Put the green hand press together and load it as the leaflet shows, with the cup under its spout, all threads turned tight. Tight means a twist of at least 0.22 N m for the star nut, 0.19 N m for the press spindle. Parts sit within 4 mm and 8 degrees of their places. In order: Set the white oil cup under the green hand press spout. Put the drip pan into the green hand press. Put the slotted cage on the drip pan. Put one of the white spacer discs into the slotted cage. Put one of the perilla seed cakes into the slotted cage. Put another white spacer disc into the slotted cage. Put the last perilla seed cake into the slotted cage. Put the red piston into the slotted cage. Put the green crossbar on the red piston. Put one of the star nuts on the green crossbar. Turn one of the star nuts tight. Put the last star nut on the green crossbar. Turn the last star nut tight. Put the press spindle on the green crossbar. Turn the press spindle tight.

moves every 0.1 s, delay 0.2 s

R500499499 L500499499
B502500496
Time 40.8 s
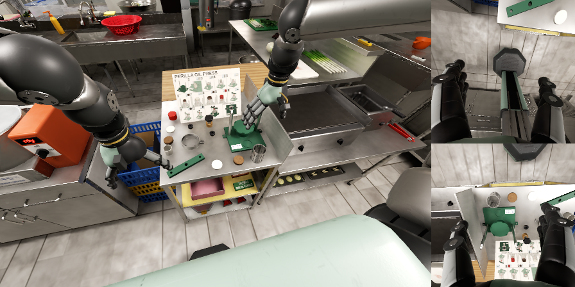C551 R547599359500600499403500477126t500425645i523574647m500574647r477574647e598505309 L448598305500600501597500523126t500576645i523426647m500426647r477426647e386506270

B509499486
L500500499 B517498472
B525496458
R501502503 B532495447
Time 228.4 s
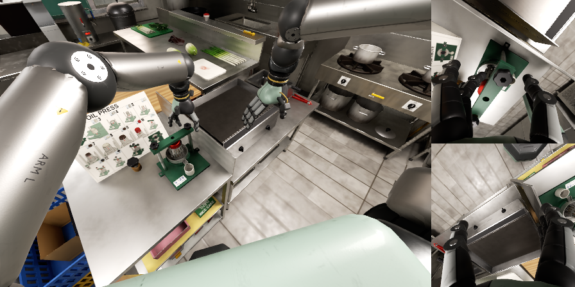C551 R547599359500600499403500477126t500425645i523574647m500574647r477574647e597505308 L468625380500600500593500463100t500562650i523423646m500444651r477426646e448531305

L498498497t500507498
Lm500496499
L499498498
L498494498500499500500
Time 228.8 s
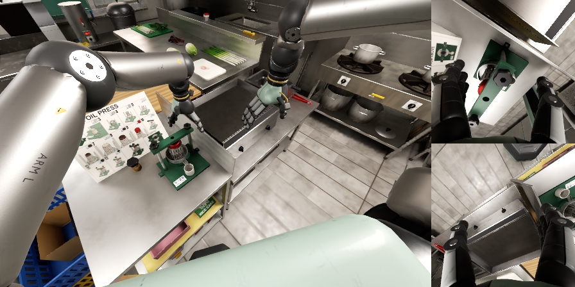C551 R547599359500600499403500477126t500425645i523574647m500574647r477574647e598505308 L468624380500600500593500463126t500575646i523426646m500426647r477426646e448531305

L496488497500496500500t500498499i500502500m500501499r500503500
L486482494500488500500t500495499i500506500m500505499r500506500
L476480490500479500500t500492500i500509500m500508500r500509500e479494499
L466484487500470500500t500490500i500510500m500510500r500510500e469500500
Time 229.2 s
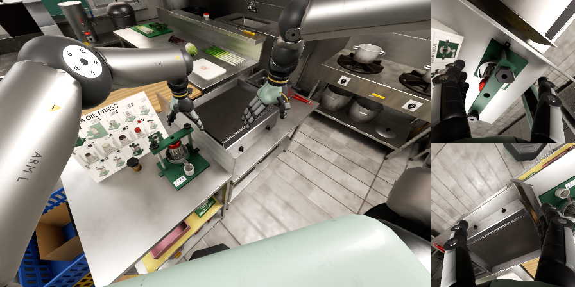C551 R547599359500600499403500477126t500425645i523574647m500574647r477574647e597505308 L465620379500600500596500471126t500573645i523428647m500428647r477429646e445528304

L460490485500464500500t500489500i500510500m500511500r500511500
L460494484500462501500i500510500m500511500r500511500
L463496485500465501500t500493500i500511500m500511500r500511500
L470498487500471500500t500494500i500511500m500511500r500512500
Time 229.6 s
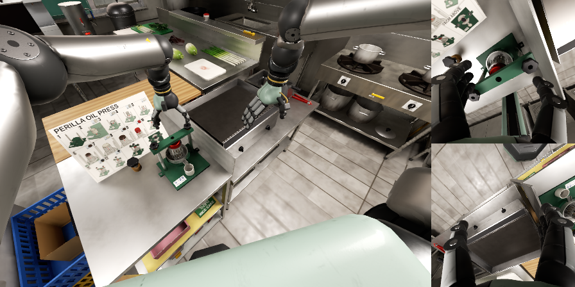C551 R547599359500600499403500477126t500425645i523574647m500574647r477574647e598505308 L450615374500600501597500523103t500562645i523441647m500441647r477442646e428526303

L474500489499474500500t500494500i500511500m500512500r500512500e481501495
L470502488499471500500t500493499i500512500m500512500r500510500
L465502486500466500500t500492499i500505500m500505500r500505500
L461505485500462500500t500491499i500505500m500505500r500504500
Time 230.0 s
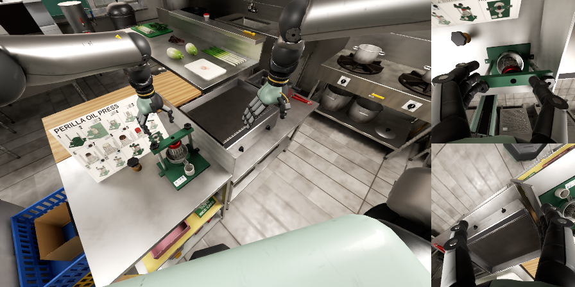C551 R547599359500600499403500477126t500425645i523574647m500574647r477574647e598505308 L437615370500600500578500562084t500556646i523454647m500454647r477455646e415525300

L461507485500461501500t500490500i500503500r500502500
L463510486500461501500t500499500i500502500m500502500r500502500e476508490
L466513487500461500500t500491500i500507500m500507500r500506500e480507491
L469516487500463500500t500499500i500501500m500501500r500501500e482509492
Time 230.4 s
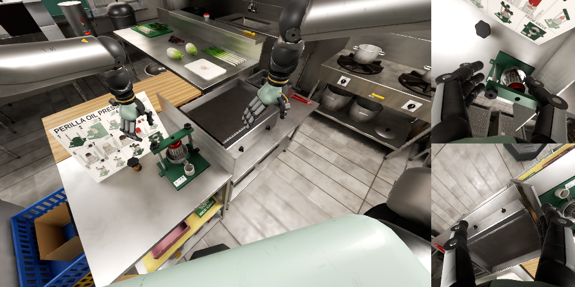C551 R547599359500600499403500477126t500425645i523574647m500574647r477574647e598505308 L421618364500600500530500595071t500547645i523458647m500459647r477459646e401529295

L473518488500466501500t500496500e485512494
L478517491500472501500t500498500r500498500
L483516493500478500500m500498500r500498500
L483524492500475500500
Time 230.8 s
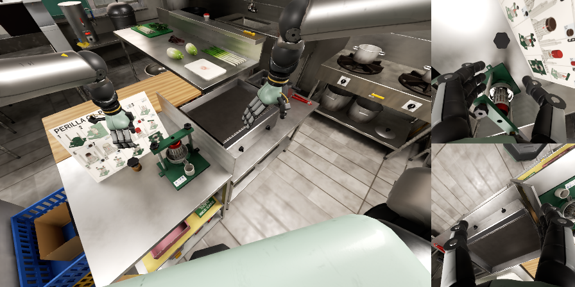C551 R547599359500600499403500477126t500425645i523574647m500574647r477574647e598505309 L408626360500600500479500598066t500544645i523460647m500460647r477460646e393533291

L480532492501472500500
L481541492501474500500
L484546492500478500500
L491540494500486501500
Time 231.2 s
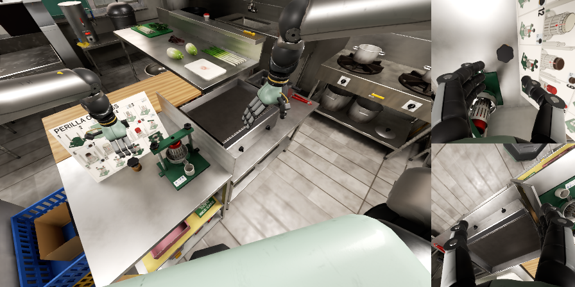C551 R547599359500600499403500477126t500425645i523574647m500574647r477574647e598505309 L400640358500600500443500582066t500543645i523460647m500459647r477459646e388543289

L497529497500494501500
L500518499
L500510498501500500500
hold
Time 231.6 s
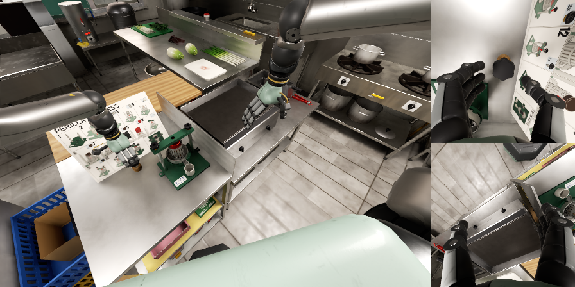C551 R547599359500600499403500477126t500425645i523574647m500574647r477574647e598505308 L398654356500600499433500574066t500543645i523460647m500459647r477459646e388552290

L500500498
hold
hold
hold
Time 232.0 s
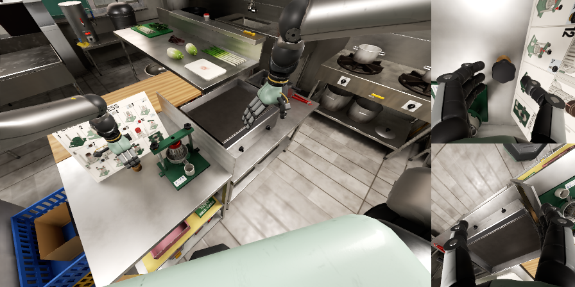C551 R547599359500600499403500477126t500425645i523574647m500574647r477574647e598505309 L397655356500600500433500574066t500543645i523460647m500459647r477459646e388553290

hold
L501499499
L502499500
L502499500
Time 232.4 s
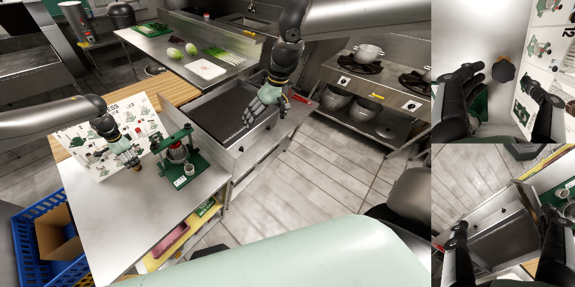C551 R547599359500600499403500477126t500425645i523574647m500574647r477574647e598505308 L398655356500600500433500574066t500543645i523460647m500459647r477459646e388553289

hold
L500499499
hold
L500500499t500498500i500502500m500502500r500502500
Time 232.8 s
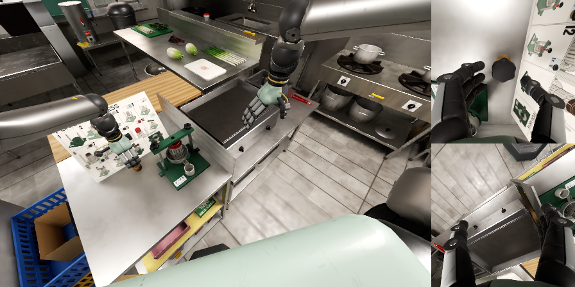C551 R547599359500600499403500477126t500425645i523574647m500574647r477574647e598505308 L398655357500600500433500574066t500543645i523460647m500459647r477459646e388553290

L500508499t500499500i500500499m500501500r500501500
L500516499t500493500i500504500m500504500r500504500
L500516499t500499500i500501500m500501500r500501500
L501511499t500496500i500504500m500504500r500504500
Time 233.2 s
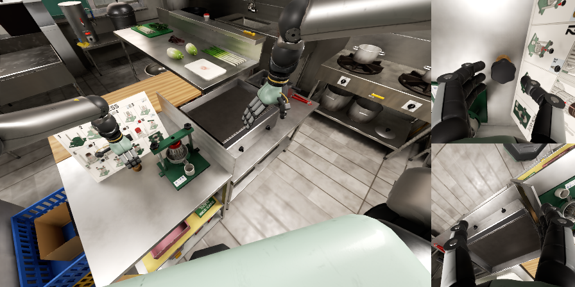C551 R547599359500600499403500477126t500425645i523574647m500574647r477574647e598505309 L398659357500600500433500574064t500542645i523461646m500460647r477460646e389555291

L500507499t500494500i500506500m500507500r500507500
L500503498t500491500i500510500m500510500r500510500
L500501498t500489500i500512500m500512500r500512500
Lt500497500i500501500m500501500r500501500
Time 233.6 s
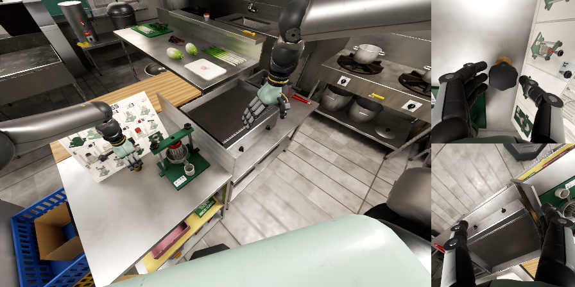C551 R547599359500600499403500477126t500425645i523574647m500574647r477574647e598505308 L398663357500600500433500574052t500536645i523466647m500466647r477467647e390558291

Lt500489497i500502499m500505498r500502499
Lt500480494i500505498m500511497r500505498
Lt500476492i500509497m500515496r500509497
Lt500479493m500517496r500508498
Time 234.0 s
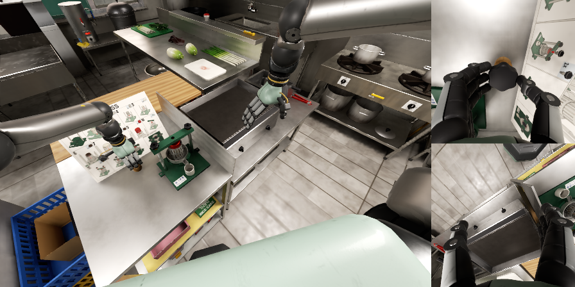C551 R547599359500600499403500477126t500425645i523574647m500574647r477574647e598505308 L398663357500600500433500574048t500531644i523471646m500466647r477472646e390558291

Lt500477492i500513497m500523495r500509498
Lt500477493r500507499
hold
Lm500523495
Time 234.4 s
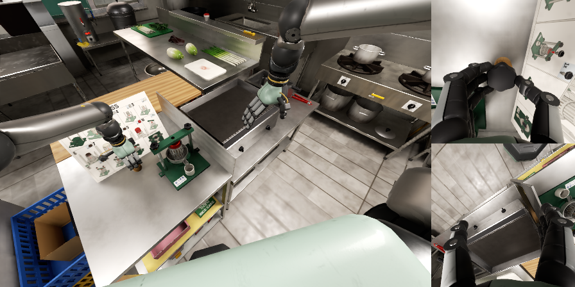C551 R547599359500600499403500477126t500425645i523574647m500574647r477574647e598505308 L398663357500600500433500574046t500529644i523472646m500465647r477477645e390558291

L500497498
L500495498
L500490499
L500484499
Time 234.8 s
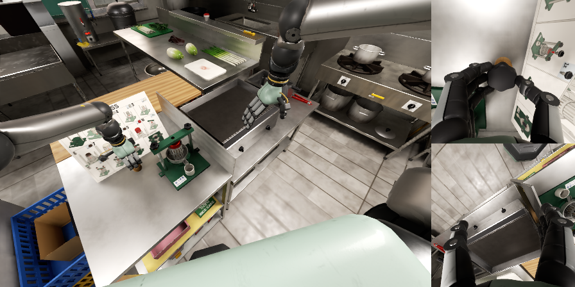C551 R547599359500600499403500477126t500425645i523574647m500574647r477574647e598505308 L398662357500600500433500574046t500530644i523473646m500466647r477478645e390557291

L500481499
L500483499
L500489499
L501494499
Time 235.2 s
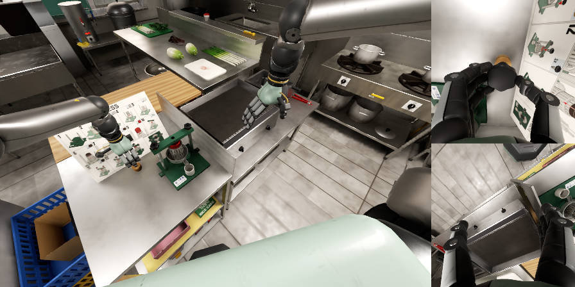C551 R547599359500600499403500477126t500425645i523574647m500574647r477574647e598505308 L398656357500600500433500574046t500530644i523473646m500466647r477478645e388553290

hold
hold
hold
L500493498
